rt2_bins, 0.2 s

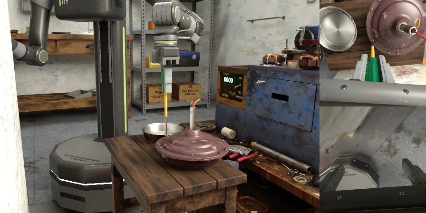R 424 -234 624, 0 0 -100, 0 -100 0, 110. L 429 520 654, -1 2 -100, 83 56 0, 20. Camera 1218 816 778, -91 -36 -21, -37 93 0

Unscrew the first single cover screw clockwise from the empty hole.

0 128 128 128 128 128 128 0 127 128 127 127 127 218 254
